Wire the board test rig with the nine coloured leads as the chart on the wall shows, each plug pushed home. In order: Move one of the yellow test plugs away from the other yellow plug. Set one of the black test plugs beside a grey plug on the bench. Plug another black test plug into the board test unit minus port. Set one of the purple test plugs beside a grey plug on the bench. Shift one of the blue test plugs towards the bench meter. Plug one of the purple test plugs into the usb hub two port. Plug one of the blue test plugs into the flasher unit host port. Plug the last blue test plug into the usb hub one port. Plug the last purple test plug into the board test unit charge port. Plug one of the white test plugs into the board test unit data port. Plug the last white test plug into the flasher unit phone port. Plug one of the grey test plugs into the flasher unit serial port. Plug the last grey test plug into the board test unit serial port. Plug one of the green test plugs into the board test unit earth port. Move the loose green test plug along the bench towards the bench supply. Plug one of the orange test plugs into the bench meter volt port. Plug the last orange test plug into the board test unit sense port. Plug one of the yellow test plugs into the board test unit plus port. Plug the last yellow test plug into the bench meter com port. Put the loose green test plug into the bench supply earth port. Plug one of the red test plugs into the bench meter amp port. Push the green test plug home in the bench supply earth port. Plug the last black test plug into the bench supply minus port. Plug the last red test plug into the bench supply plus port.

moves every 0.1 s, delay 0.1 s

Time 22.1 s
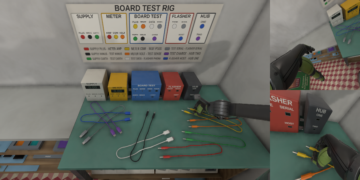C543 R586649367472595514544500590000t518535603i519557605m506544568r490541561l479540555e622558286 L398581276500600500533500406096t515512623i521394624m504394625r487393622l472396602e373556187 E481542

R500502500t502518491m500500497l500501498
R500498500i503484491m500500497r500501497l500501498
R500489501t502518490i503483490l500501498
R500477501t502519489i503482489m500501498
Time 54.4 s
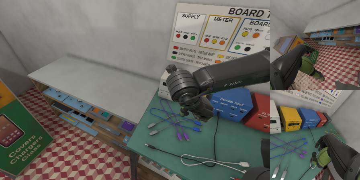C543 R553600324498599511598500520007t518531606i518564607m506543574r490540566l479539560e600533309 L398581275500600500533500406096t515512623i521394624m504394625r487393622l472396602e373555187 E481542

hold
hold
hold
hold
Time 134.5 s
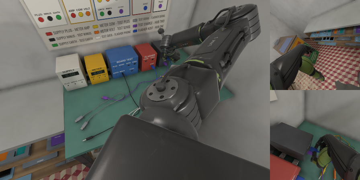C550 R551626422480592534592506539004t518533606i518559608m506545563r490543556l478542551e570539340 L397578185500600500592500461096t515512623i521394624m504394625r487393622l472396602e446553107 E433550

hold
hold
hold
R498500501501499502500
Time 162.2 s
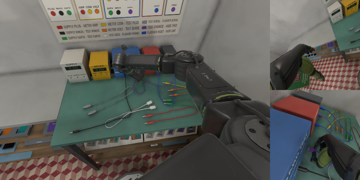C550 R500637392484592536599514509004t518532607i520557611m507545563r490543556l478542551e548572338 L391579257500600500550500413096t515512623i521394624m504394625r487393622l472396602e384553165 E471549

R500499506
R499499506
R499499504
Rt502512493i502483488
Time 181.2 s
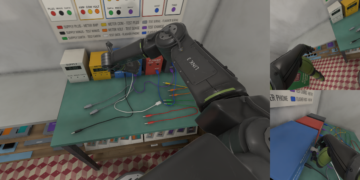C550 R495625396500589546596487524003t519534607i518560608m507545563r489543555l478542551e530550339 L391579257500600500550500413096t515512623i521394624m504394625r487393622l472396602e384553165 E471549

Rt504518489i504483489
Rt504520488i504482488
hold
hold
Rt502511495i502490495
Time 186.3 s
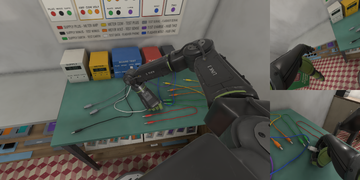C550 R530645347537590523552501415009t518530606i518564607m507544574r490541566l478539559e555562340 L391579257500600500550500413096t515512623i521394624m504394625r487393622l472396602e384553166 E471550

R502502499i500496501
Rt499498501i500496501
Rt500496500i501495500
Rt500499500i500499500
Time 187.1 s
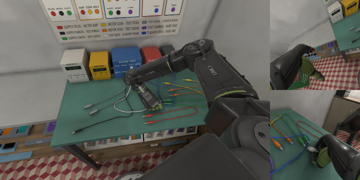C550 R530645347537590523552500415004t518532605i518559607m507544572r490541564l479539558e555562340 L391579257500600500550500413096t515512623i521394624m504394625r487393622l472396602e384553166 E471549

R502499499t502520489i504481488m500500497r500500497
R502495499m500500497l501500498
R501484504500498500500t502518490i504482489m500500497r500500497l500500498
R500469512500493502500t501514493i503486492m500500497l500500498
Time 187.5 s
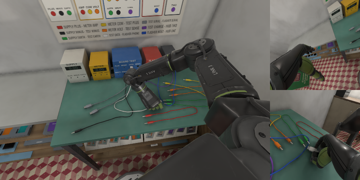C550 R530644347537590523553500415004t518533606i519559608m507544568r490540561l479540555e555561340 L391579257500600500550500413096t515512623i521394624m504394625r487393622l472396602e383553165 E471550

R499465519500487504500t500509495i502490494m500500497r500501497l500500498
R499471525502481507500t500508496m500500497r500501497l500501498e509478500
R499479527502477508500m500500497l500501498e512480498
R499485527501475507500m500501498r500501498e510486498
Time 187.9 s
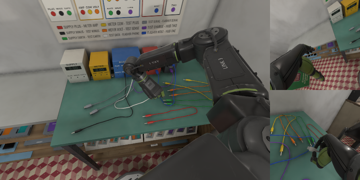C550 R528631357523592532571507430004t518533606i519559608m507544564r490541558l479540552e559553340 L391579257500600500550500413096t515512623i521394624m504394625r487393622l472396602e384553165 E471549

R499489528500474505500l500501499e508489498
R499490528500474503500r500501499
R499490528501475500500t500509495i501489494r500501499
R499490528501475497500i501490494l500501500
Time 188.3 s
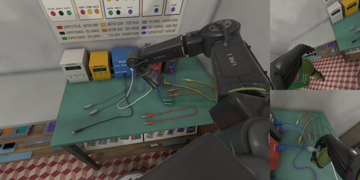C550 R527626370503593537592512462004t518533606i519559608m507545563r490542556l478541551e563547339 L391579257500600500550500413096t515512623i521394624m504394625r487393622l472396602e383553165 E471550

R498490528502474495500t500511494i502488493
R498490527504475493500t501513493i503486491
R498494527505477494500t501515492i503485490
R498500530504481496500t502517490i504483488
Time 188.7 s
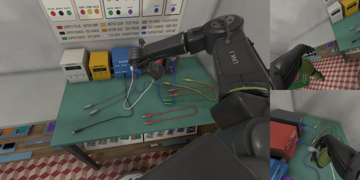C550 R525622383496592540600504500004t518533606i519559608m507545563r490543556l478542551e564544338 L391579257500600500550500413096t515512623i521394624m504394625r487393622l472396602e383553165 E471549

R499505526503488497500t502519489i503481487e499510501
R499507517t502519488i503480486
R500505508501499500500
R500501502t501516491i503484489m500500499r499501499
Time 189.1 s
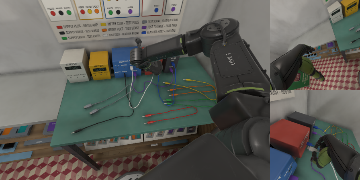C550 R524624393493591542599500515004t518533606i518559608m507545563r490543556l478542551e563546339 L391578257500600500550500413096t515512623i521394624m504394625r487393622l472396602e383553165 E471550

Rt500511494i502487492m500501498l500500499
Rt500508496i501490494m500501499
Ri502490494
Rm500500501l501500500
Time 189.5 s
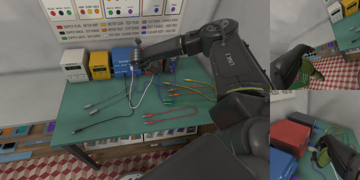C550 R524624393493590542599500516004t518533606i518559608m507546562r489543555l478542550e562547339 L391578257500600500550500413096t515512623i521394624m504394625r487393622l472396602e383553165 E471550

R501500500
R501500503498500501500
R500500505496500502500
R500499506497501502500
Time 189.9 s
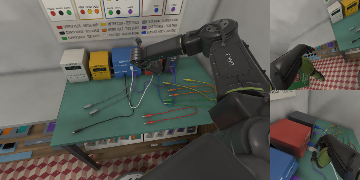C550 R524625394492591540599502516004t518533606i518559608m507546562r489543555l478542550e562547339 L391578257500600500550500413096t515512623i521394624m504394625r487393622l472396602e383553165 E471550

R500499506
hold
hold
hold
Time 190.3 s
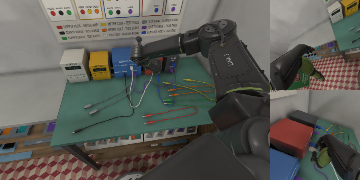C550 R524625396491592539599503515004t518533606i518559608m507546562r489543555l478542550e562547339 L391578257500600500550500413096t515512623i521394624m504394625r487393622l472396602e383553165 E471549

R500498501500500500500
R499498502
R499498503
R500499504
R500499504500501500500
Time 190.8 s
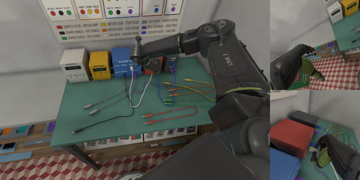C550 R523625397492592539599503515004t518533606i518559608m507546562r489543555l478542550e561547339 L391578257500600500550500413096t515512623i521394624m504394625r487393622l472396602e383553165 E471550

R499498504
Rt501510495i502488493l500500501
Rt502512494i503486491
Rt502514493i503484490
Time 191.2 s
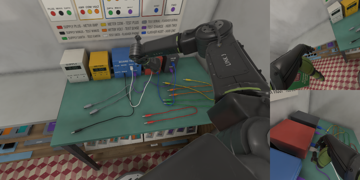C550 R523624399492592539599503514004t517533606i518560608m507546562r489543555l478542550e559548340 L391578257500600500550500413096t515512623i521394624m504394625r487393622l472396602e383553166 E471550

Rt503516491i504482488
R500499502500500501500t503519489i504480486
R499499504500499502500
R499499506501498502500
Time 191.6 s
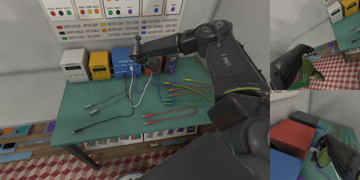C550 R523625399492592538599503514004t517534606i519560608m507546562r489543555l478542551e559548340 L391578257500600500550500413096t515512623i521394624m504394625r487393622l472396602e383553166 E471549

R498498507
R496497508
R496497509
R496498509
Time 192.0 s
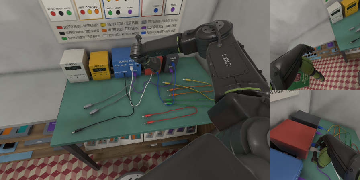C550 R522625400490592539599504515003t515534605i519560608m507546562r489543555l478542551e559548340 L391578258500600500550500413096t515512623i521394624m504394625r487393622l472396602e383553166 E471550

R496498509
Rt506517491i504479485
R497499505
R497499504
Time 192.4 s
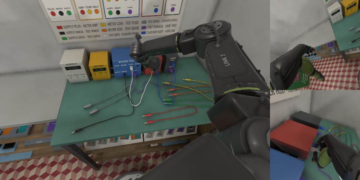C550 R522625402490592539599505515003t515535605i519560609m507546562r489543555l478542551e558548340 L391578257500600500550500413096t515512623i521394624m504394625r487393622l472396602e383553166 E471550

hold
R497499505
hold
R498498505
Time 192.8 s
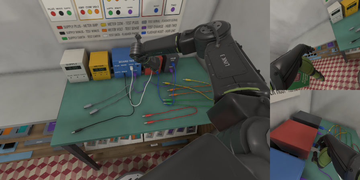C550 R522625402490592539599505515003t515535605i518560608m507546562r489543555l478542551e558548340 L391578258500600500550500413096t515512623i521394624m504394625r487393622l472396602e383553166 E471549

R500498502
R501499499
R502499498
R501499498
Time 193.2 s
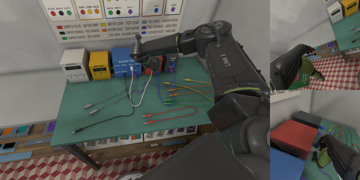C550 R522625401490591539599505515003t516534605i518560608m507546562r489543555l478542551e559548340 L391578257500600500550500413096t515512623i521394624m504394625r487393622l472396602e383553166 E471550

R501498499
R501498501t505514494i504483488
Rt504511495i503485490l501500500
Rt505512495
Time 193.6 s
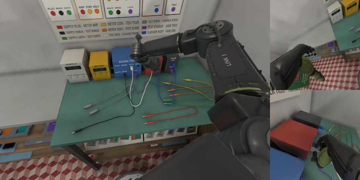C550 R523625401490592539599505515003t516534605i518559608m507546562r489543555l478542551e560548339 L391578257500600500550500413096t515512623i521394624m504394625r487393622l472396602e383553165 E471549

Rt505514493i504483488
R501499501t504516492i504482487
Rt503513494i503485490
Rt501505498i501494497
Rt500499500i499501500
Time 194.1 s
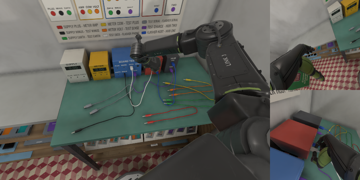C550 R523625401489592539599505515004t517534606i519559608m507546562r489543555l478542551e560548340 L391578257500600500550500413096t515512623i521394624m504394625r487393622l472396602e383553166 E471549

Rt500496501i499503500
R501499501t500494501i499505500
Rt500492502i499508499m500499505r500498504l500498503
Rt500496500i499506499m500499506l501497505
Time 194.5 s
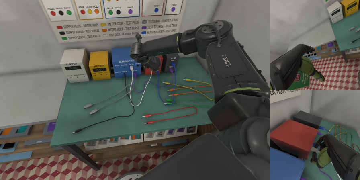C550 R522625401489591539599505515009t517530606i518562609m507546562r489543555l478542551e560548339 L391578257500600500550500413096t515512623i521394624m504394625r487393622l472396602e383553165 E471550

Ri499503500m500498508r501498507l501497505
R501498498m499499507l501499505
R502493496t500501500i500499500r500500502
R502487493m500500503r500500502l500500503
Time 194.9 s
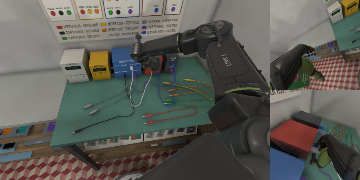C550 R522625401489591539599505515015t517526606i517568608m507543571r490541562l479539556e560548339 L391578257500600500550500413096t515512623i521394624m504394625r487393622l472396602e383553165 E471550

R502480483r500500502
R500476474500497501500m500500501r500500502
R489482471497490503500r500500502
R476491472494482505500
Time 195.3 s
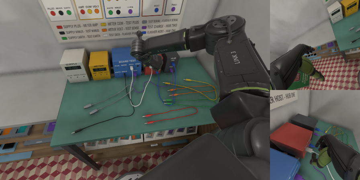C550 R523617394488591539598505517014t517527607i517567608m506543574r490541564l478539559e566544338 L391578257500600500550500413096t515512623i521394624m504394625r487393622l472396602e384553165 E471549

R470497477492478506500r500499501
R469500481490478506500
R469501482489478506500
R469502482489477505500e499497500
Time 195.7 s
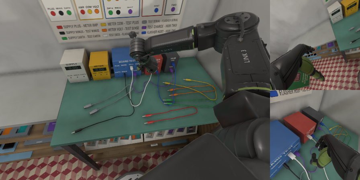C550 R510615383472593522588516544013t517527607i517567608m506543574r490540566l478539559e569542337 L391578257500600500550500413096t515512623i521394624m504394625r487393622l472396602e383553166 E471550

R469501482490477504500e495496501
R468500482491477503500
R467501481493476502500
R466502480495476501500
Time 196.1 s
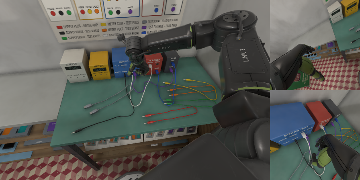C550 R495616374463593495567530568013t517527607i517567608m506543574r490540566l478539559e567541337 L391578257500600500550500413096t515512623i521394624m504394625r487393622l472396602e383553165 E471550

R464502480498475501500
R463502480501475501500
R463501479504476501500
R463501478507477502500
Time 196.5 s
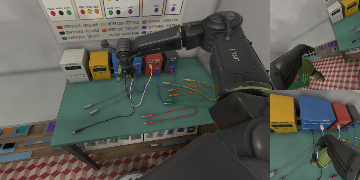C550 R479617364468592479536533587013t517527607i517567608m506543574r490540566l478539559e559542339 L391578257500600500550500413096t515512623i521394624m504394625r487393622l472396602e383553165 E471550

R464502479509477505500e481500502
R465502480511478507500
R467501482512479508500
R468502481511480509500
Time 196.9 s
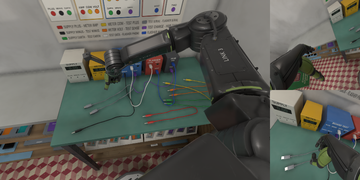C550 R463619355470593480502521598013t517527607i517567608m506543574r490540566l478539559e551543340 L391579257500600500550500413096t515512623i521394624m504394625r487393622l472396602e384553165 E471549

R469501482510480510500
R470501482509480510500
R476501486506484508500
R484500491503489506500
